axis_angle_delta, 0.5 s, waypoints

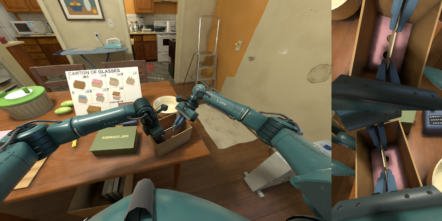R 487 -129 835, -23 57 -79, 92 39 1, 7. L 449 -38 821, 11 -26 -96, -92 -38 0, 8. Base. Head -9 40. Camera 113 -14 1267, 76 -12 -64, -16 -99 0

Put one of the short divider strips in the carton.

right position: 0.0 0.0 0.0; gripper: 0.8
left position: 0.0 0.0 0.6; rotation: -0.95 -0.30 -0.06 0.1; gripper: 1.9
base: 0.0 0.0 0.0
